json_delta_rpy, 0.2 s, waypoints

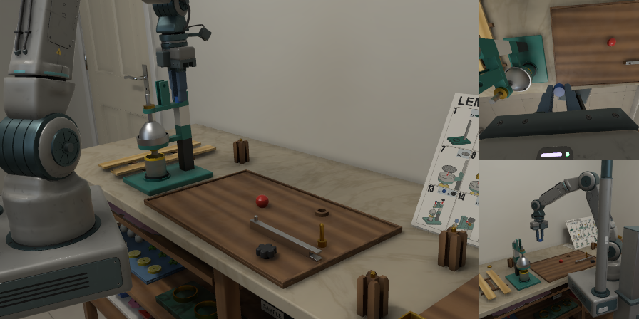R 397 315 265, 0 0 -100, 28 -96 0, 20. Camera 77 -929 486, 34 89 -30, 93 -37 -6

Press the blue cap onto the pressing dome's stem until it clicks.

{"arm": {"position": {"x": -20.7, "y": 51.2, "z": 18.2}, "rotation": {"roll": 0.1, "pitch": 0.0, "yaw": 0.1}, "grip": 0.10}}
